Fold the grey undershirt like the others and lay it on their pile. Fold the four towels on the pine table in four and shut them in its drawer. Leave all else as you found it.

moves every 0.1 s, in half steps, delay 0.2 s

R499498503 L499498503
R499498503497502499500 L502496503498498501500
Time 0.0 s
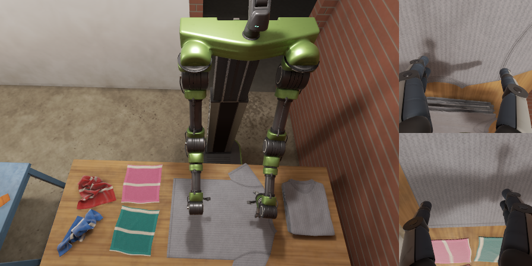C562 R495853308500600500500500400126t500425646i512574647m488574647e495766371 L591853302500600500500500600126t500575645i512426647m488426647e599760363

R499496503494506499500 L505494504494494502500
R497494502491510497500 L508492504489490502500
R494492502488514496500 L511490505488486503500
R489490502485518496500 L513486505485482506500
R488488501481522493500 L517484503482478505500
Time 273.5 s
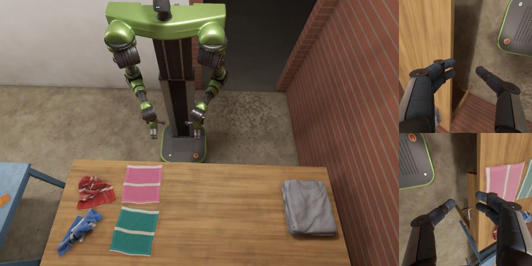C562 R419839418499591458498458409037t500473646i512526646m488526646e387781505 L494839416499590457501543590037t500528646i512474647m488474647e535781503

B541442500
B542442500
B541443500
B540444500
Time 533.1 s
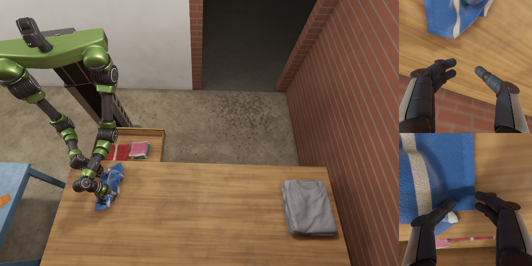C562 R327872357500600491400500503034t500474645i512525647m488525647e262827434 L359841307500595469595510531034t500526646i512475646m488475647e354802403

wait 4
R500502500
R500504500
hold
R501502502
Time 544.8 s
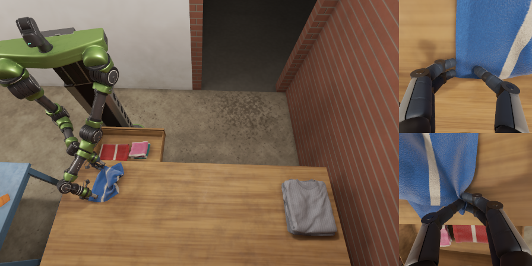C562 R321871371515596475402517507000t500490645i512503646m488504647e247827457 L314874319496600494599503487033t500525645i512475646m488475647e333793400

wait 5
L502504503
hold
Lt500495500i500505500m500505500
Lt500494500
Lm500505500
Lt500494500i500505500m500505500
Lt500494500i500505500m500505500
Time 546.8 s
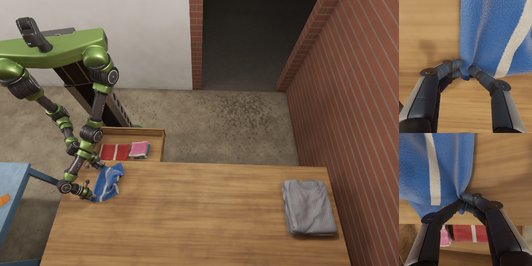C562 R321871371515596475402517507000t500490645i512503646m488503646e247827457 L314874318496600494599503487009t500513646i512487647m488486648e333793400

Li500507499
Li500507499
L502504506t500499500i500507499
Li500507499
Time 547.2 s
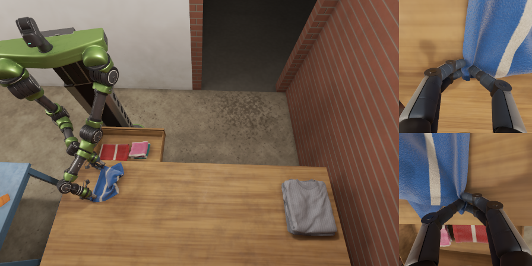C562 R321871371515596475402517507000t500490645i512503646m488503646e247827457 L314874319496600494599504487008t500514646i512492648m488487648e333793400

Lt500492497i500508496m500508497
L503506505t500481491i500515492m500516493
Lt500473485i500522487m500523489
Lt500473485m500523489
Lt500476487m500517491
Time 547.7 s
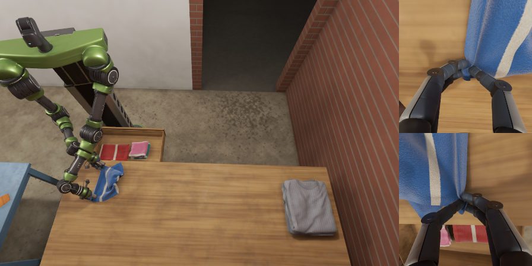C562 R321871371515596475402517507000t500490645i512503647m488503646e247827457 L314874319496600494599504487004t500513645i512496647m488489647e333793400

hold
hold
L501504504
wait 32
R501496502 L502502503
R501488502e502490499 L502494503e500490500
R501476502e502478499 L502482503e500476500
R501462502e502462499 L501466504e500460500
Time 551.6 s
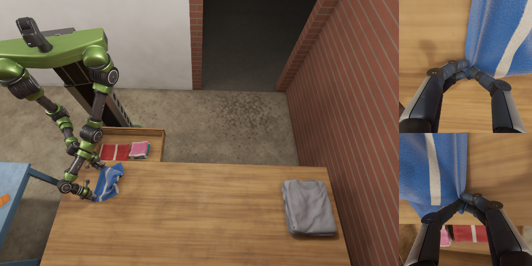C562 R321871371515596475402517507000t500490645i512503647m488503646e247827457 L314874319495600494599504487000t500511644i512496646m488495645e333793400

R499450503e502452499 L499450503e500452500
R499440503e502448499 L499438503e501452502
R499436503e502448499 L502434503e502454503
R501440502e502448496 L502440503e501450502
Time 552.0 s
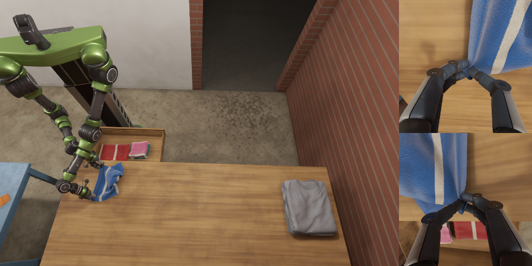C562 R321865371515596475402518507000t500490645i512503647m488503646e247822457 L314870319495600494599504487000t500511644i512496646m488495645e333788400

R501446502e501448497 L502444503e500446500
R501448502e502448499 L501446502e499444498
R501446502e502448499 L501444502e499446498
R501448502e502448499 L501448502e499446498
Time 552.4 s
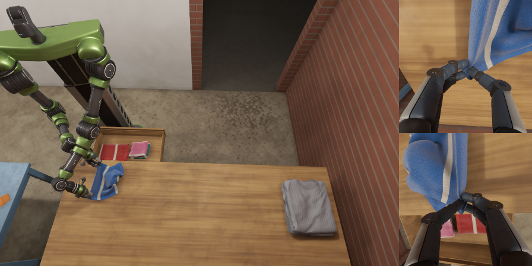C562 R321855371515596475402517507000t500490645i512503647m488503646e247814457 L314859319495600494599504487000t500511644i512496646m488495645e333780401

R501450502e502448499 L501450502e499446498
R502450503e502450499 L502448503e499446498
R502448503e502448499 L501448502e499446498
R502450503e502448499 L501448502e499446498
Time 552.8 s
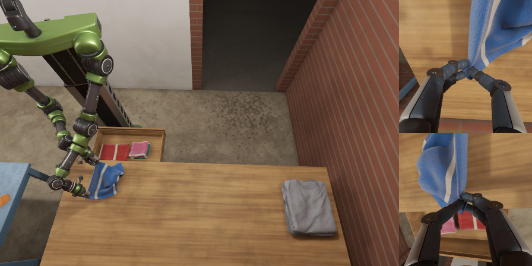C562 R321846371515596475402517507000t500490645i512503647m488503646e247805457 L314850319495600494599504487000t500511644i512496646m488495645e333772401

R501448502e502450499 L502448503e499446498
R499448503e502448499 L501446502e500448500
R501448502e502450499 L502448503e499448498
R501450502e502450499 L501448504e499446498
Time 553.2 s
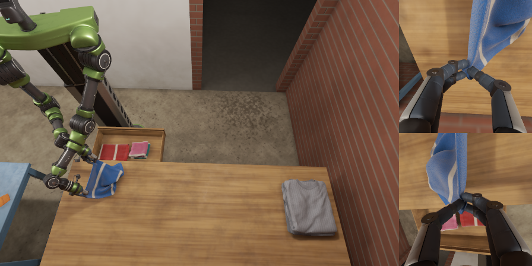C562 R321838371515596475402517507000t500490645i512503647m488503646e247796457 L314842319495600494599504487000t500511644i512496646m488495645e333763401

R501448502e502448499 L501446504e499446498
R501446502e502448499 L499446503e499444498
R501448504e502448499 L501448502e499444498
R501450504e502450499 L501450502e499444496
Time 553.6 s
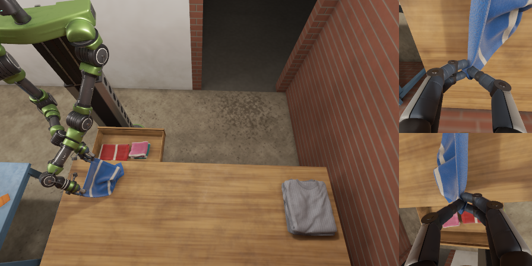C562 R321829371515596475402517507000t500490645i512503647m488503646e247788457 L314833319495600494599504487000t500511644i512496646m488495645e333754401

R502450503e502450499 L502448503e501446497
R501454502e502448499 L502452503e499444496
R501462502e502450499 L502460503e497440492
R501474502e502464499 L501474502e497454492
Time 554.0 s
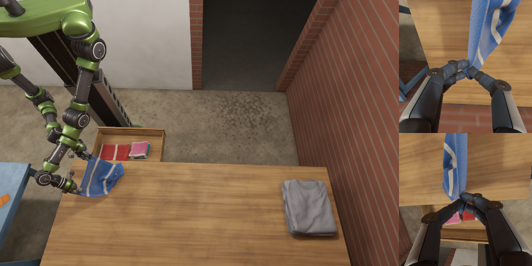C562 R321821371515596475402517507000t500490645i512503647m488503646e247779457 L314825319495600494599504487000t500511644i512496646m488495645e333746401

Re502480499 Le497472492
hold
hold
hold
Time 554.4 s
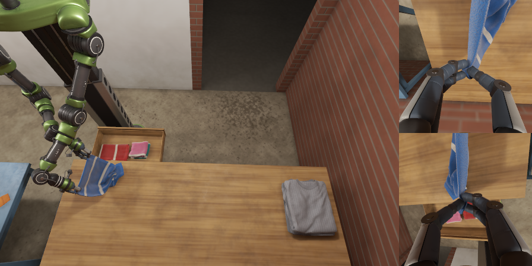C562 R321816371515596475402517507000t500490645i512503647m488503646e247772457 L314820319495600494599504487000t500511644i512496646m488495645e333738400

hold
hold
hold
hold
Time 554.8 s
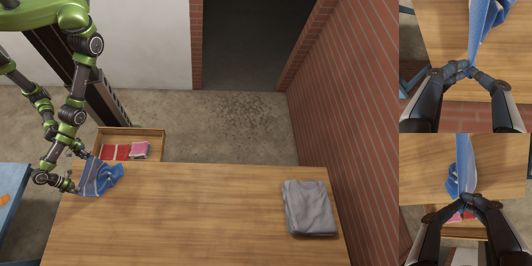C562 R321816371515596475402517507000t500490645i512503647m488503646e247772457 L314820319495600494599504487000t500511644i512496646m488495645e333738400

hold
hold
hold
hold
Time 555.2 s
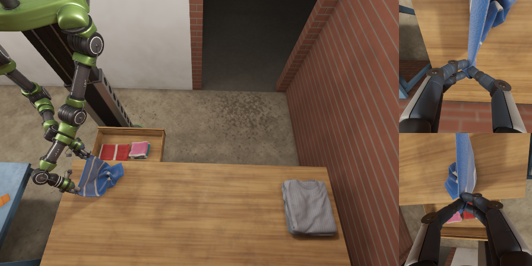C562 R321815371515596475402517507000t500490645i512503647m488503646e247772457 L314820319495600494599504487000t500511644i512496646m488495645e333738400

hold
hold
hold
hold
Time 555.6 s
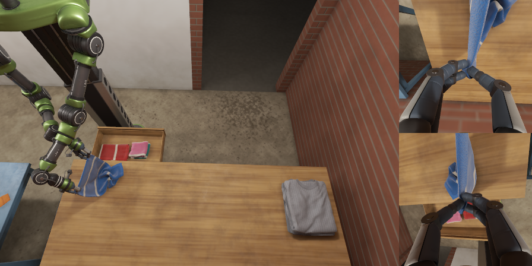C562 R321815371515596475402517507000t500490645i512503647m488503646e247772457 L314819319495600494599504487000t500511644i512496646m488495645e333738400

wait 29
R499496503499496503500 L507494503498498501500
R499494503501494504500 L511490502499494503500
R499490503500492507500 L517488503499492503500
R499488503500490507500 L521484503499490506500
